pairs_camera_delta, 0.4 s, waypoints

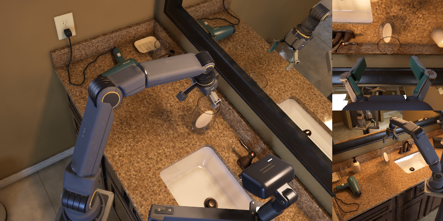R 141 -53 1063, 14 37 92, -60 -70 38, 96. Camera 1103, 12 -56 -82

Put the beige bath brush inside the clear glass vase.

done
